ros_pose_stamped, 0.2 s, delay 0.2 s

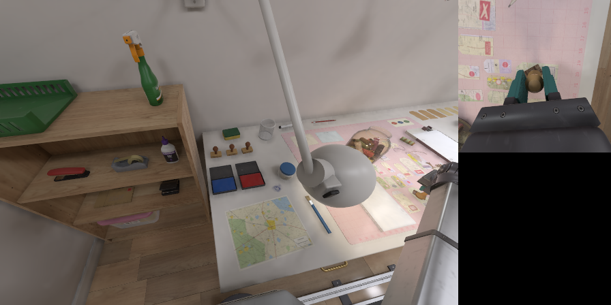R 831 386 54, 52 4 -85, 20 -98 7, 28. Base. Camera -31 247 619, 12 65 -75, 98 -19 0
pose: {position: {x: 0.8307, y: 0.3860, z: 0.0541}, orientation: {x: 0.956, y: 0.108, z: 0.271, w: 0.008}}
gripper: {position: 0.0284}
base: {forward: 0.0000, left: 0.0000, turn_left: 0.000}

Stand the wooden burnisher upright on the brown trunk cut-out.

pose: {position: {x: 0.8306, y: 0.3862, z: 0.0534}, orientation: {x: 0.956, y: 0.108, z: 0.271, w: 0.007}}
gripper: {position: 0.0604}
base: {forward: 0.0002, left: 0.0000, turn_left: 0.000}
